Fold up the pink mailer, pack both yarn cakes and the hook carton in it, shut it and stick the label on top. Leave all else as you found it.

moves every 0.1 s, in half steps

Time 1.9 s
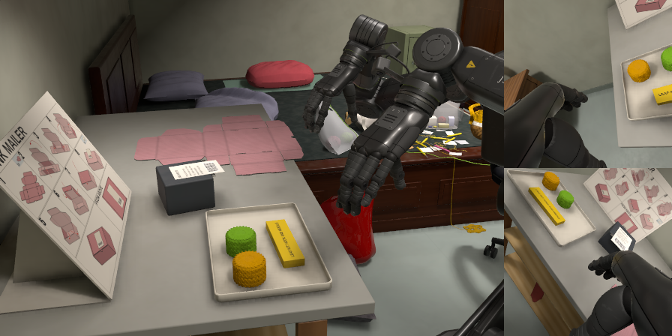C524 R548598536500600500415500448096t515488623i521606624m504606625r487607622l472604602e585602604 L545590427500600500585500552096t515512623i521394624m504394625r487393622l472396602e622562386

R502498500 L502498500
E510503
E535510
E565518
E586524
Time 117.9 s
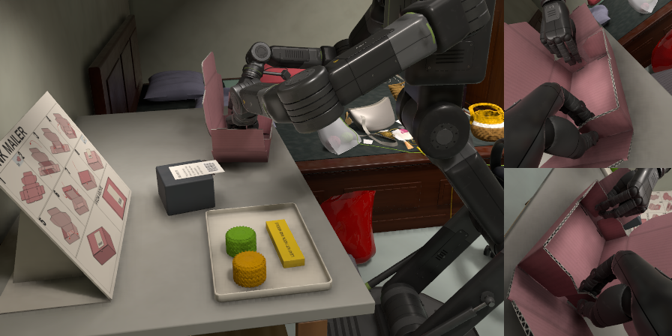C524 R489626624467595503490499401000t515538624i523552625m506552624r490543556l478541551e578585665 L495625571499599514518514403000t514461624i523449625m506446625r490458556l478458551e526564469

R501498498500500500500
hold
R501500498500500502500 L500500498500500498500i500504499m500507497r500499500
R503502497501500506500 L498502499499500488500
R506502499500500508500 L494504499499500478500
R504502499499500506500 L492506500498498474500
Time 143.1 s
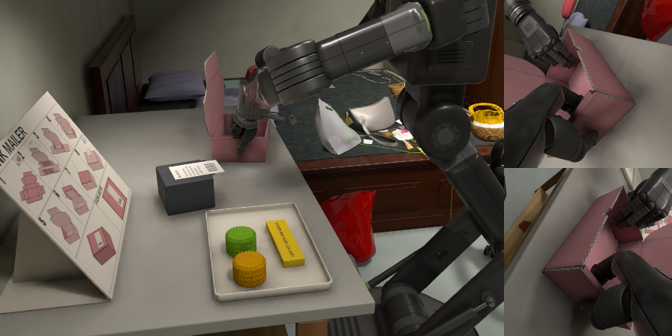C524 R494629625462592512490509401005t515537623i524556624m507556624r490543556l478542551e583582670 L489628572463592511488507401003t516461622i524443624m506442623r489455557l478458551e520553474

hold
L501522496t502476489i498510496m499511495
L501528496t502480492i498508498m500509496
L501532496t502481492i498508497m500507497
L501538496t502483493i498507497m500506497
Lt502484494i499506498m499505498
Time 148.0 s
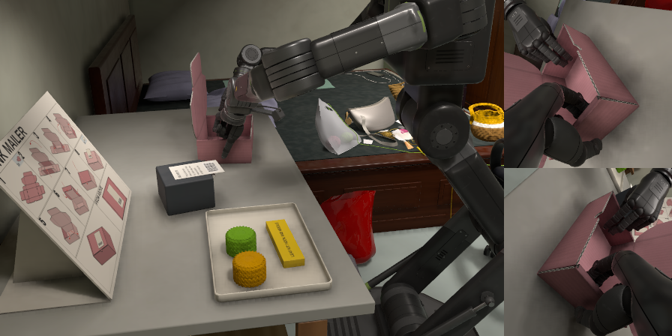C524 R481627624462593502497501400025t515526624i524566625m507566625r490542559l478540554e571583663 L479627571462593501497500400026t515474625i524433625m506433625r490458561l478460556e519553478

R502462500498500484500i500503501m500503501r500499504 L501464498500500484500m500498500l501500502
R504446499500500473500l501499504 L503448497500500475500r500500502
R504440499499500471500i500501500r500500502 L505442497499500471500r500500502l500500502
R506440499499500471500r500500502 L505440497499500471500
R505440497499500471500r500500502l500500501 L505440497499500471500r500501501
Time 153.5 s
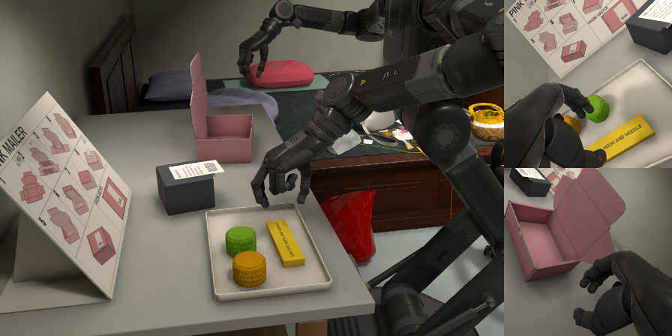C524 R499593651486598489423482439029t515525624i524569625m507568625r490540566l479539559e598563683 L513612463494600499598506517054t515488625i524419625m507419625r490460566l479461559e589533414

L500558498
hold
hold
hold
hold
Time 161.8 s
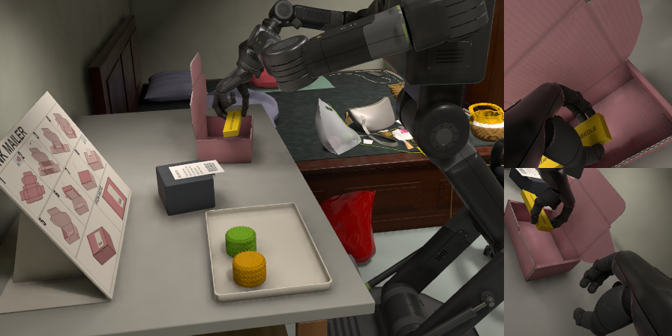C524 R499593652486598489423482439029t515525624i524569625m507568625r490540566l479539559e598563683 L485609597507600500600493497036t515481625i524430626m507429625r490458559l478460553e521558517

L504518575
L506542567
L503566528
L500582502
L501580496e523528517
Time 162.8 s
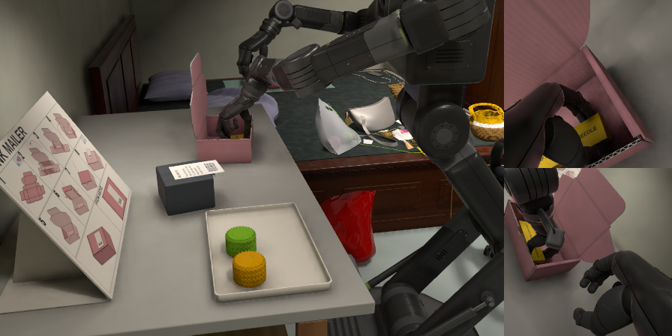C524 R499593652486598489423482439029t515525624i524569625m507568625r490540566l479539559e598562683 L485631608507600500600493497036t515481625i524430626m507429625r490458559l478460553e531566532

L501502496
hold
hold
Lt500497500i500502500m500501500
Lt500499500i500500501m500501500
Lt500501500i500499500m500499500
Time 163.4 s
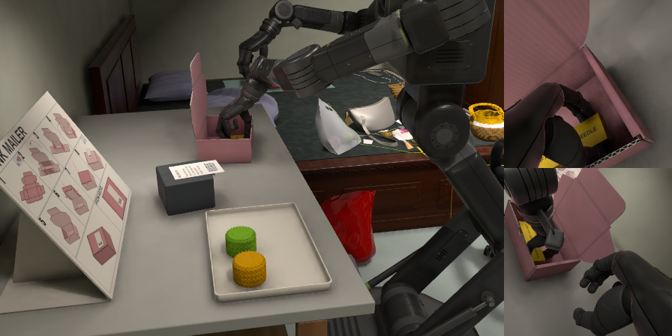C524 R499593652486598489423482439029t515525624i524569625m507568625r490540566l479539559e598562683 L485631608507600500600493497037t515482625i524430626m507429625r490458559l478460553e531566532

Lt500501500i500498500m500498500
Lt500502500i500496500m500497500
Lt500503500i500495500m500497500
Lt500506499i500488500m500493500r500500502l500500502
Lt501506499i500487500r500502503l501501504
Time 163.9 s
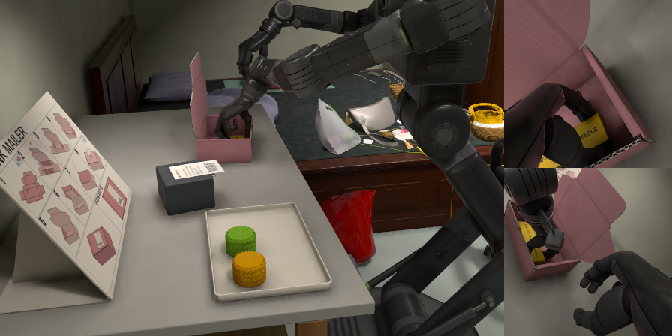C524 R499593652486598489423482439029t515525624i524569625m507568625r490540566l479539559e598562683 L485631608507600500600493497041t515484625i524429625m507426625r490458559l478460553e531566532

Lt501506499i500487500m500494500r500503504
Li500490500m499496501r500502503l501501503
Li500492500m499496501r500500502l500500502
Lt500504500r500500502l500500502
Lr500500502
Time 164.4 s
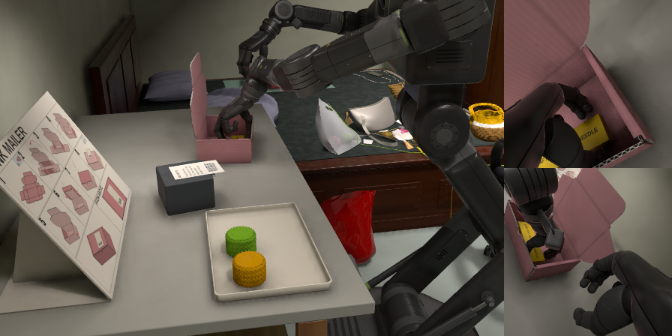C524 R499593652486598489423482439029t515525624i524569625m507568625r490540566l479539559e598562683 L485631608507600500600493497054t515487624i523416625m506420625r490461564l479461559e531566532

Li501498500r500500502
L503490497t500502500i501500500m500498500r500499501
L503466497t500497500i500501500m500501500
L501444498t500492500i500504501m500504500r500499498l500500498
L501434498r500500497
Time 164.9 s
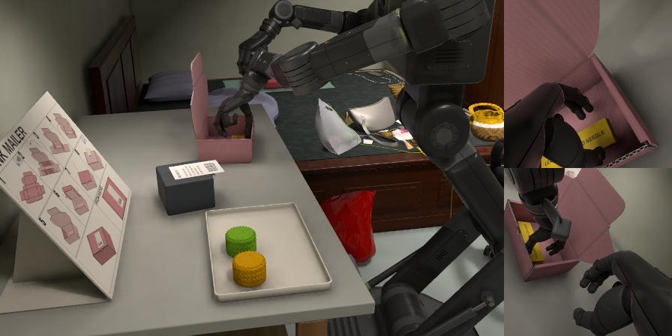C524 R499593652486598489423482439029t515525624i524569625m507568625r490540566l479539559e598562683 L485625608507600500600493497048t515483624i524418626m506422625r490460565l479461558e529564531

L501434498t500502500i500503500m500499500r500500501l500500501
L501432498
L500434498e485466499
L500436498e486464501
L502448473498504500500t500506500i500495500m500495500
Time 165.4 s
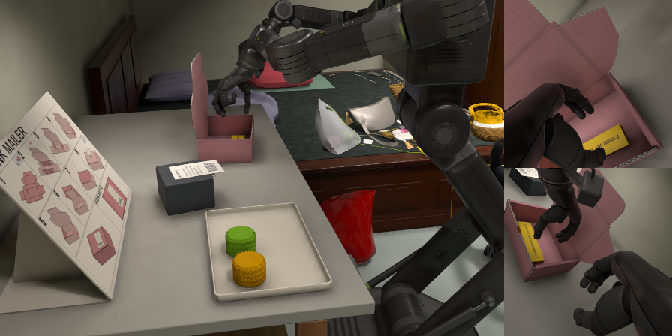C524 R499593652486598489423482439029t515525624i524569625m507568625r490540566l479539559e598562683 L485609608507600500600493497051t515486624i524420625m506420625r490460566l479461560e525557529

L507470433495510503500t500511500i500489500m500489500
L508490395493514504500t500513500i500487500m500487500
L509498381493518506500e472506381
L509500381493518506500t500505500e480500381
L509500383491518506500e489496383
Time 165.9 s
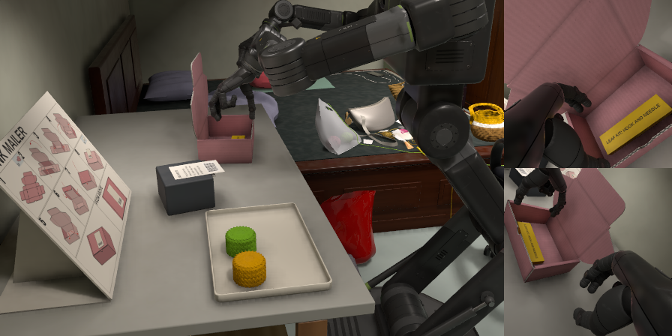C524 R499593651486598489423482439029t515525624i524569625m507568625r490540566l479539559e598563683 L486607582502600494599497484079t515500624i524406625m506406625r490460566l479461560e518557505

L509500383491518504500e497496385
L509498383491518504500e505492384
L509498383491518504500e512488386
L509498385491518506500e521486388
L509500383493518506500e529484388
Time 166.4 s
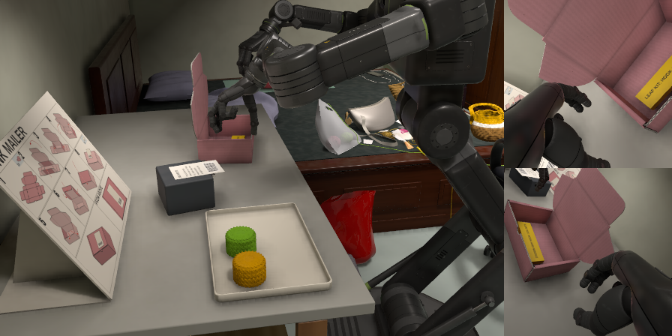C524 R499593651486598489423482439029t515525624i524569625m507568625r490540566l479539559e598563683 L488607554495599487595501469080t515501624i524406625m506406625r490460566l479461560e520555476

L509498383493518504500e537480388
L507498383491516504500e545478388
L507498383491516506500e555476392
L508500385493518506500e564474396
L510500385493518506500e573474400
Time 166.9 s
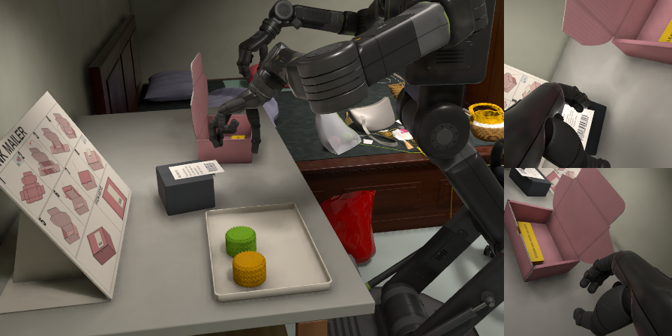C524 R499593652486598489423482439029t515525624i524569625m507568625r490540566l479539559e598563683 L489607525488598482589503455080t515501624i524406625m506406625r490460566l479461560e532550448

L509498383493518506500e582472404
L509498383491518506500e586470414
L509498381491518506500e593470422
L509500381493516506500e598468429
L509500383493516504500
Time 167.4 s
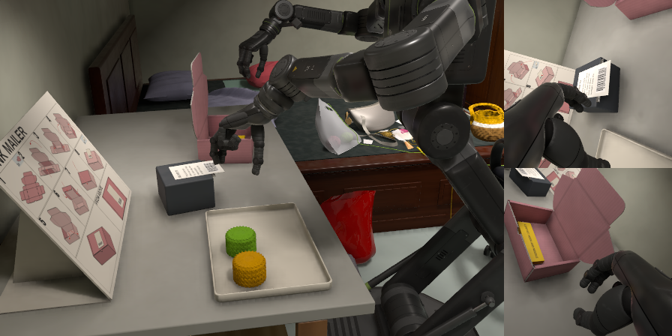C524 R499593651486598489423482439029t515525624i524569625m507568625r490540566l479539559e598563683 L490607496480595478582504442080t515501624i524406625m506406625r490460566l479461560e553542426

L509500383493518504500
L507498383491518506500
L507500381491518506500
L507500381491518506500
L507500383493518506500
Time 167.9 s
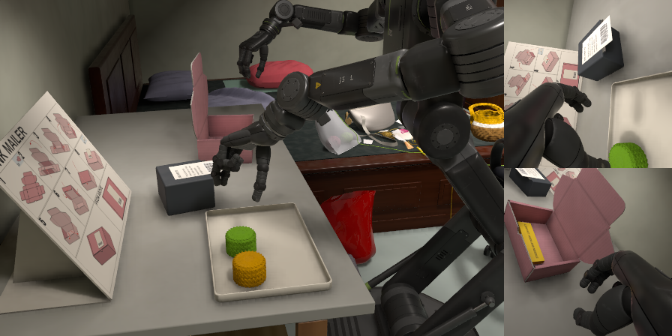C524 R499593651486598489423482439029t515525624i524569625m507568625r490540566l479539559e598563683 L492606467471593475571503430080t515501624i524406625m506406625r490460566l479461560e577536416

L507520408495514505500
L502556448
L501568485
L499542502
L499512502
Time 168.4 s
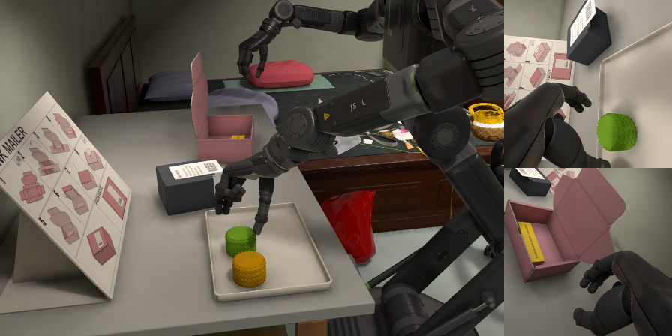C524 R499593651486598489423482439029t515525624i524569625m507568625r490540566l479539559e598563683 L492616458469592475568504427080t515501624i524406625m506406625r490460566l479461560e581536415

hold
hold
hold
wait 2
L496500501
hold
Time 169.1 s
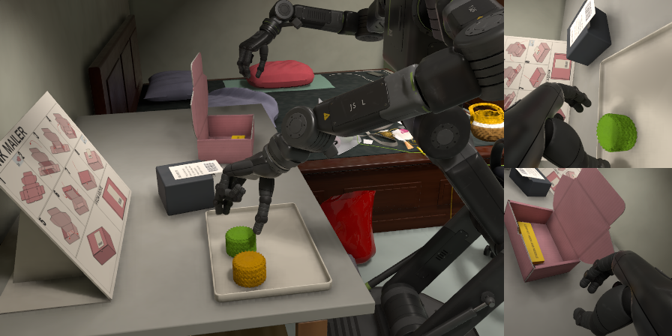C524 R499593651486598489423482439029t515525624i524569625m507568625r490540566l479539559e598563683 L492617458469592475568504427080t515501624i524406625m506406625r490460566l479461560e581536415

hold
L500498498
hold
L500500498
L501512498498500500500
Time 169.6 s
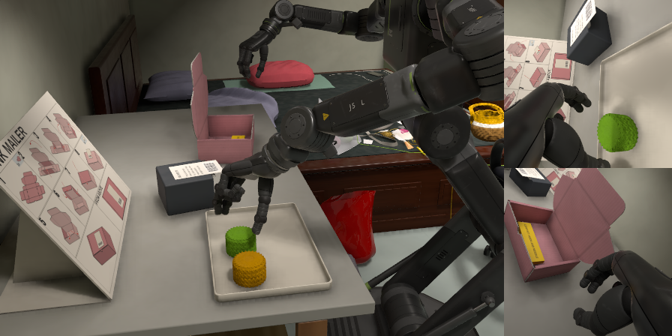C524 R499593651486598489423482439029t515525624i524569625m507568625r490540566l479539559e598563683 L492616458468592475568504427080t515501624i524406625m506406625r490460566l479461560e580536415

L501528498498502500500
L501538498
L501542498
L500542500
L500540500
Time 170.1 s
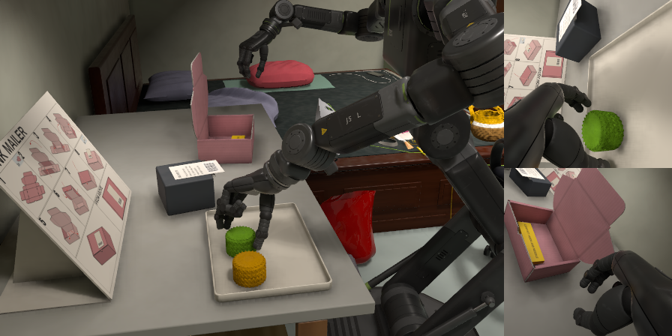C524 R499593651486598489423482439029t515525624i524569625m507568625r490540566l479539559e598563683 L492625457468591475567503426080t515501624i524406625m506406625r490460566l479461560e578539416

L500526500
hold
hold
Lt500497500i500503500m500503500
L500500500t500494500i500505500m500505500
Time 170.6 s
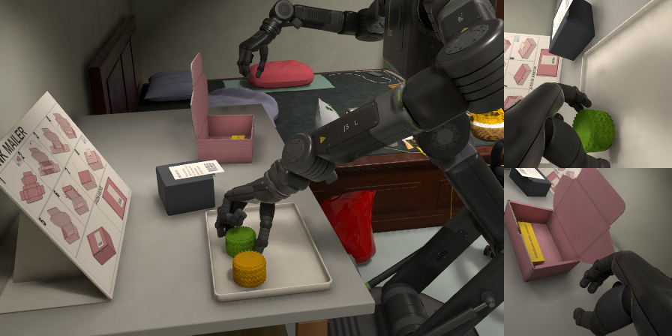C524 R499593651486598489423482439029t515525624i524569625m507568625r490540566l479539559e598563683 L492629457468591475567503426077t515499624i524408625m506408625r490460566l479461560e576540417

Li500505500m500505500
Lt500495500i500505500m500505500
Lt500495500i500505500m500505500
Lt500495500i500505500m500505500
Lt500495500i500505500m500505500
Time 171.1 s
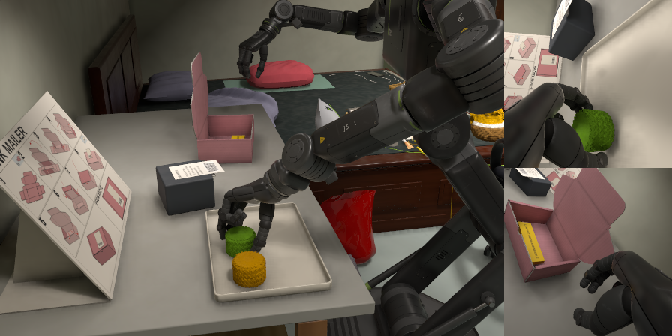C524 R499593651486598489423482439029t515525624i524569625m507568625r490540566l479539559e598563683 L492629457468591475567503426060t515491624i524416625m506416625r490460566l479461560e576540417

Lt500495500i500505500m501505500
Lt500495500i500505500m501505500
Lt500496500i500505500m500505500
Lt500499500i500501500m500501500
Lt500494500i500502500m500501500r500500498l500500498
Lr500500497
Lt500493500i499503500m500503500l501500497
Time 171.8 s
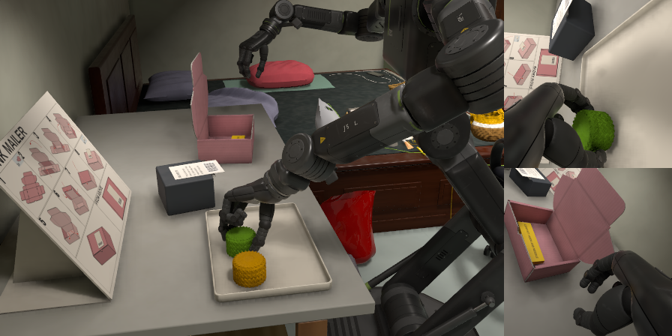C524 R499593651486598489423482439029t515525624i524569625m507568625r490540566l479539559e598563683 L492629457468591475567503426053t515488624i524420626m507420626r490460564l478461558e576540417

Lm500503499r500500497
Li500504499m500504499r500500497l501499498
Ll500500498
Li500503500r500499498l500500498
hold
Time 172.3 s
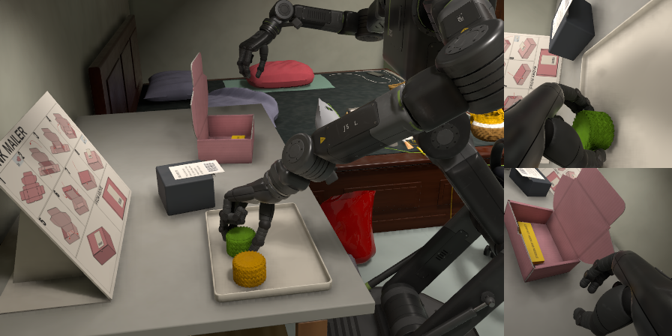C524 R499593651486598489423482439029t515525624i524569625m507568625r490540566l479539559e598563683 L492629457468591475567503426050t515487625i524421625m507422625r491459560l479460555e576540417

hold
L498464499t501493500i500503500r499499499l500499499
L499428502
L497402523
L495402548
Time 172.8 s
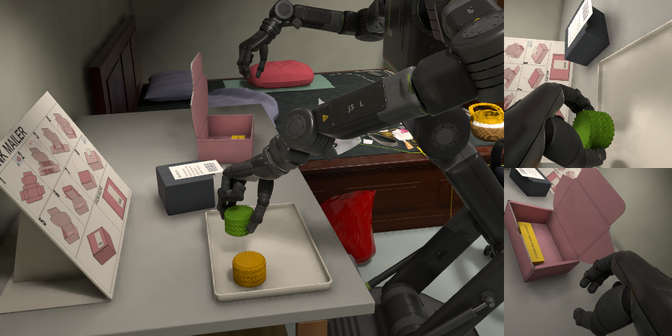C524 R499593651486598489423482439029t515525624i524569625m507568625r490540566l479539559e598563683 L492615460468591475567503426049t515485625i524421626m507422625r490458559l478459554e580536415

L489422577500506500500
L485452594500510500500e453498509
L483480609500514500500
L480492616500516500500
L483500619500516500500
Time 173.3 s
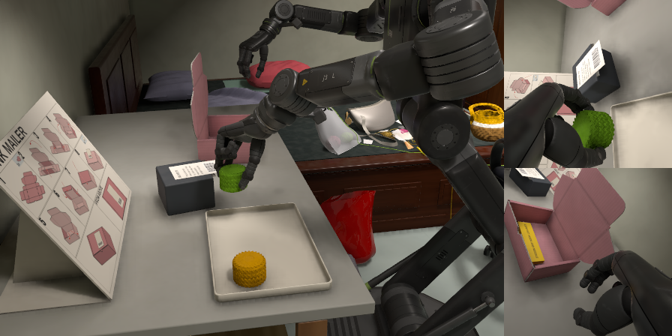C524 R499593651486598489423482439029t515525624i524569625m507568625r490540566l479539559e598563683 L488606485466591478560503420048t515485625i524422626m507422625r490458559l478459554e568537419

L484500621500518500500
L484498621500518500500
L481498620500518500500
L481498620502516500500e412518562
L483500619502516500500t500494499i499505500m500504500e415512567
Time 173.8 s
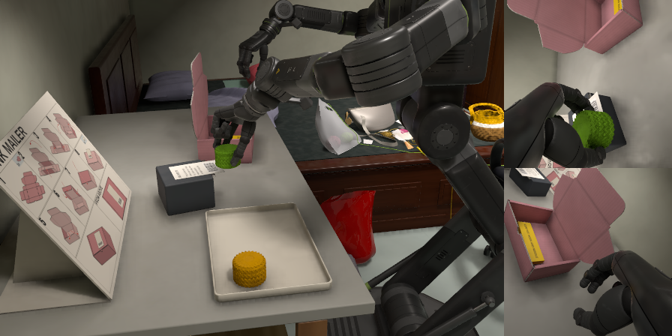C524 R499593651486598489423482439029t515525624i524569625m507568625r490540566l479539559e598563683 L484607515463591483548503412048t515485625i524422626m507422625r490458559l478459554e546542431

L484498621500518500500
L485498617500518502500
L485498619500518502500
L485498619502518500500
L483498619502518500500e438502595
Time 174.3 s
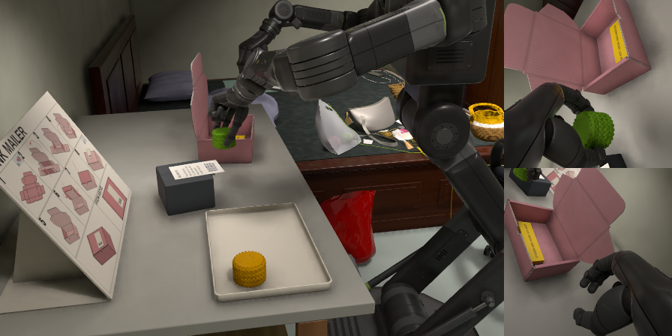C524 R499593652486598489423482439029t515525624i524569625m507568625r490540566l479539559e598563683 L480607546461592489534503406047t515485625i523423626m507423625r490458559l478459554e528546452

L483496617500516502500
L485498617500516502500
L485498617500518500500
L483498617502518500500
L483496619502518501500e473492611
